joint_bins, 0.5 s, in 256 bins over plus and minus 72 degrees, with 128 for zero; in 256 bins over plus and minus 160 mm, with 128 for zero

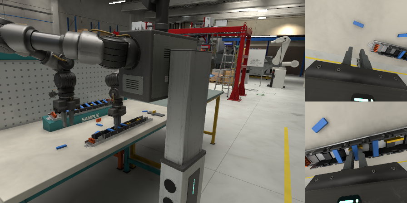R joints 82 -3 -114 106 -69 -14 12, 365 -11 46, 0 0 -100, 10 -99 0, 14. L joints 102 46 -123 139 -67 -12 4, 352 300 146, 0 0 -100, 11 -99 0, 22. Torso joints 857. Base. Camera -505 712 476, 62 -75 -23, -76 -64 4

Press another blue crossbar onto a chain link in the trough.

128 128 128 128 128 128 128 55 128 128 128 128 128 128 128 52 128 128 128 128
